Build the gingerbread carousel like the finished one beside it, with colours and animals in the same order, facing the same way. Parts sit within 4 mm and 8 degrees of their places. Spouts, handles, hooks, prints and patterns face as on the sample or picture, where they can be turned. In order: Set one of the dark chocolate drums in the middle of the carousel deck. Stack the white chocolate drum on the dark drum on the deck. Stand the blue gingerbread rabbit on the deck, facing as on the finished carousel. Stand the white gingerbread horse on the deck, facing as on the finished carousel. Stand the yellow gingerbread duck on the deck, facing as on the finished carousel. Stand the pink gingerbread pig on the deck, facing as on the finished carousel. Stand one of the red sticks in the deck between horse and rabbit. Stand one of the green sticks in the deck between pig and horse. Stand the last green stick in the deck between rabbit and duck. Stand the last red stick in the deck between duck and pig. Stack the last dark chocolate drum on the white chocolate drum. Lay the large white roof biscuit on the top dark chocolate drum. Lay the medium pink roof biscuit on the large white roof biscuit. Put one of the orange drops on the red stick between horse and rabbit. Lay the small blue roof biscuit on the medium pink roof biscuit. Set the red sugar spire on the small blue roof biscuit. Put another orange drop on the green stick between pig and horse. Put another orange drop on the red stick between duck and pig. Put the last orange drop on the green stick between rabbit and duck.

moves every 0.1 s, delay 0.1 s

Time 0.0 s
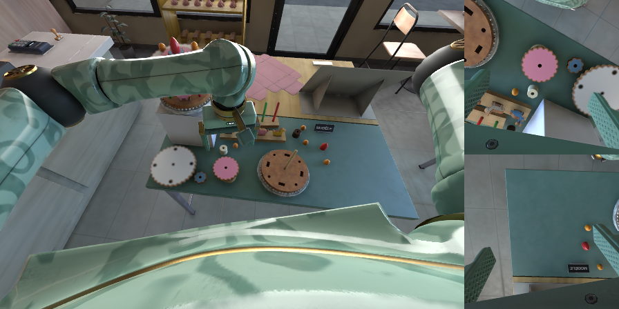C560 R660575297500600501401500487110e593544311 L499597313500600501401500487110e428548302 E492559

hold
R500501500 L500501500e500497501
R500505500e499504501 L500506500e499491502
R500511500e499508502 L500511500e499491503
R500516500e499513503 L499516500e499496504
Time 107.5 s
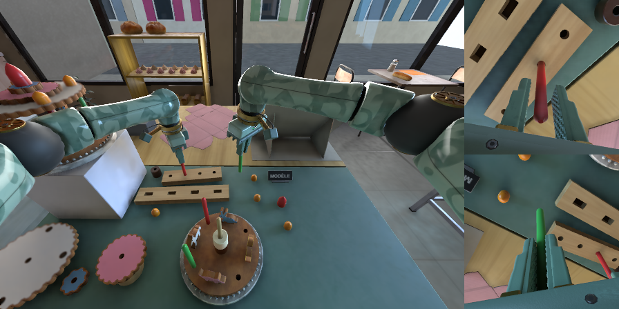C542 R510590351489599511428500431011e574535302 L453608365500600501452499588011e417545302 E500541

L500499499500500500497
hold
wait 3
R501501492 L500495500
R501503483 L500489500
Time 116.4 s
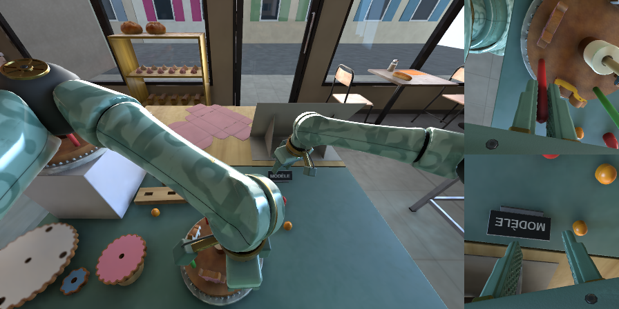C542 R546613353489596526408500460046e604548290 L504601277500600501497499600011e441525303 E500541

L500505499
L500505500
L500505500
L500505499
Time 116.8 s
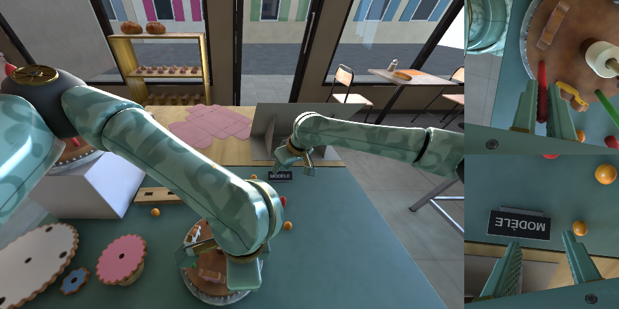C542 R546613353489596526408500460046e604548290 L504604277500600501497499600011e441527304 E500541

L500505499
hold
hold
L500501499500500500514
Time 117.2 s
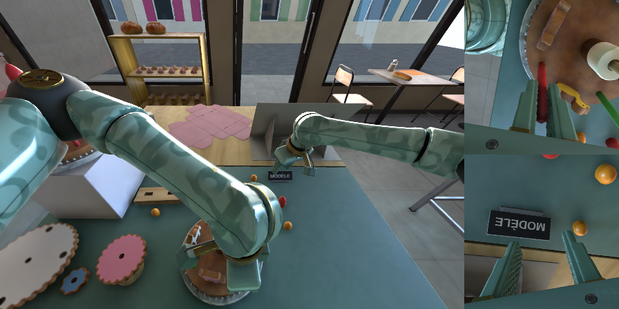C542 R546613353489596526408500460046e604548290 L504605277500600502497498600011e442528304 E500541

hold
hold
hold
R501499500500500501503 L500498500
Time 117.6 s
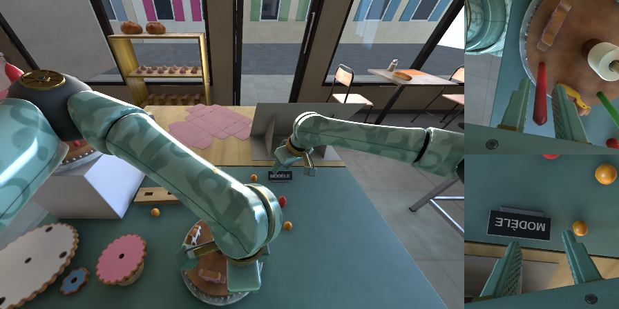C542 R546613353489596526408500460046e604548290 L504606277500600501497499600025e442528304 E500541

R507498502501499501500 L500492500
R515498504502497501505 L500485500
R524497506503495501500 L499476501
R530497508503495502500 L498468504500500500511
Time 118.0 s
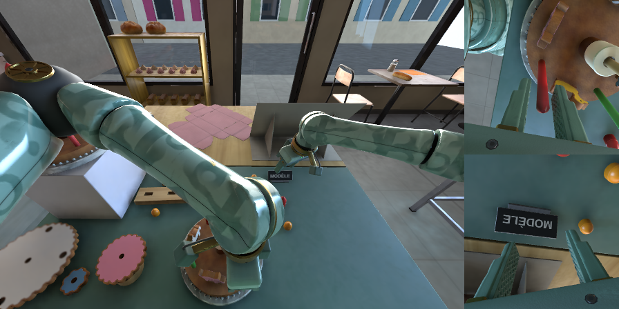C542 R551612355487595528410500457054e606548288 L504601277500600501497499600025e441526303 E500541

R526498507502496502500 L495465511
R518498504502497501500 L492465520500500500522e479483493
R508499502 L488467530e474490494
L485471537500500501517
